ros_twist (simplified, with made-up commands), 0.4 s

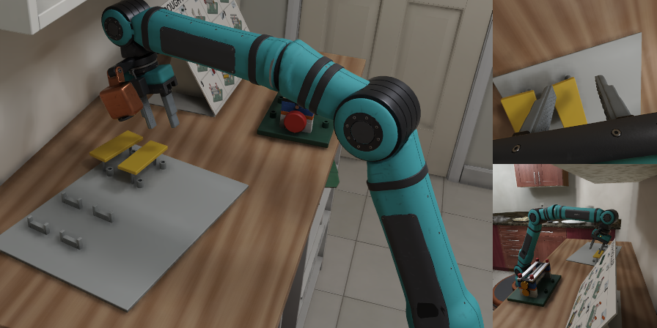R 805 -56 108, -35 -2 -94, -94 -2 35, 53. Camera 91 934 807, 38 -74 -55, -87 -49 6

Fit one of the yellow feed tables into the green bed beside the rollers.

twist: {linear: {x: 0.016, y: 0.080, z: -0.061}, angular: {x: 0.02, y: 0.04, z: 0.01}}
gripper: {position: 0.053}
